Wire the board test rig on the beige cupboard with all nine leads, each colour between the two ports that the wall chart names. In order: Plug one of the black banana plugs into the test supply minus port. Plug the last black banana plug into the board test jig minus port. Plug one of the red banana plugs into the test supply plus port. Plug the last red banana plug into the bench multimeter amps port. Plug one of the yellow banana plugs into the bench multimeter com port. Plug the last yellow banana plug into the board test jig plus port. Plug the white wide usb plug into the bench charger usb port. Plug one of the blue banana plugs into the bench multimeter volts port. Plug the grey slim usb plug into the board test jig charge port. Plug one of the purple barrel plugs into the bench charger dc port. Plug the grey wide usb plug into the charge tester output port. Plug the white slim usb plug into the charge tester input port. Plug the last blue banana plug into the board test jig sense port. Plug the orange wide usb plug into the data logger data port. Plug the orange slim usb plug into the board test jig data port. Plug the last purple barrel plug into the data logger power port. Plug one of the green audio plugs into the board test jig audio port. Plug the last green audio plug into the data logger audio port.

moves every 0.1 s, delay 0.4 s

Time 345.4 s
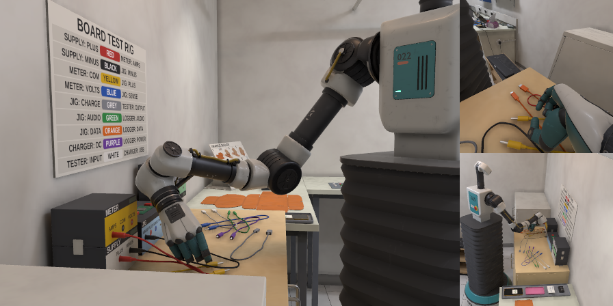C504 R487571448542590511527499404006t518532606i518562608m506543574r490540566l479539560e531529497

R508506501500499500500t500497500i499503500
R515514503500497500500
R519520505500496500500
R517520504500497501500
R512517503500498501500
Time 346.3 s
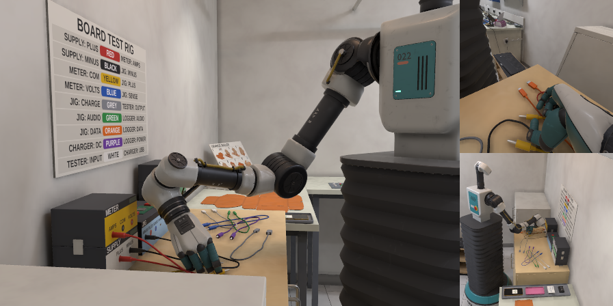C504 R492577450542590514532500405010t518529606i517565608m506544574r490540566l479539560e535532496

Rt500499500
Ri499501502
Rt500505501i500497502
Rt500505501
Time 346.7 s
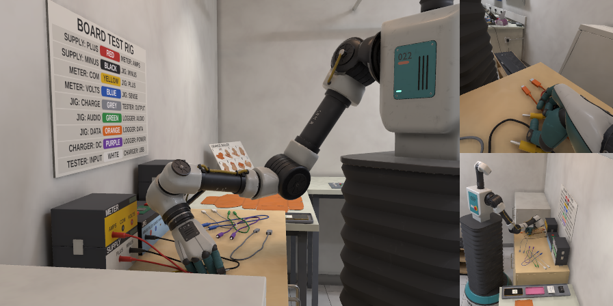C504 R494580450541590514533500406010t518529606i518565606m506544574r490540566l479539560e536532496

Rt500504500i500501501
Rt500503500
hold
Rt500499500
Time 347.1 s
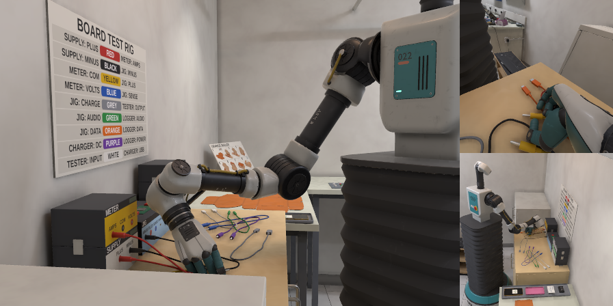C504 R494580450541590514533499406009t518530607i518564607m506544574r490540566l479539560e536532496

Rt500500498i500498500r500500499l500501499
Rt500503497i500494499m500500497r500500497l500500498
Rt501507496i501492498l500500497
Ri501492498m500500497r500500497l501500497
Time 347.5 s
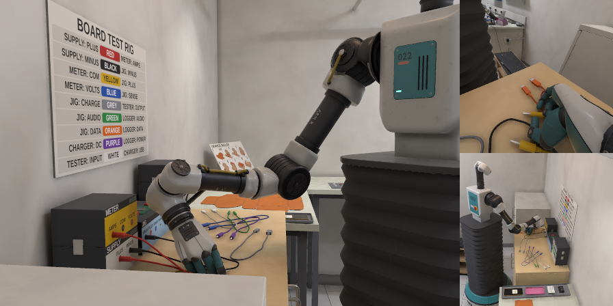C504 R494580450541590514533499406006t518533607i518565606m506544574r490540566l479539560e536532496

Rt500500502i499504502m500500503r500500502l500500502
Rt499496503i499502503
R501501501t500499501i500499502m500500501r500500501l500500501
Rt501504498i501494500m500500497r500500497l500500497
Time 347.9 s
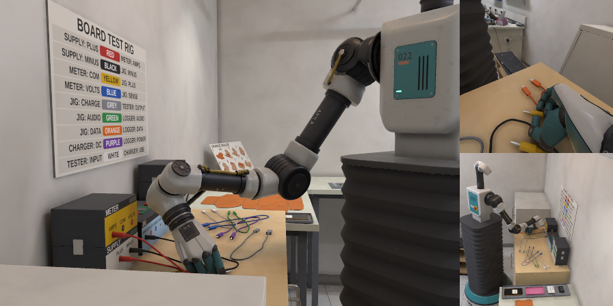C504 R494580450541590514533500406000t518537603i519560605m506543571r490540563l479539557e536532496

Rt501507496i501493498l501500497
Ri501493498m500500497r500500497l501501497
Rt500506498m500500497r500500497l501501498
Ri501494499m500500497l500500498
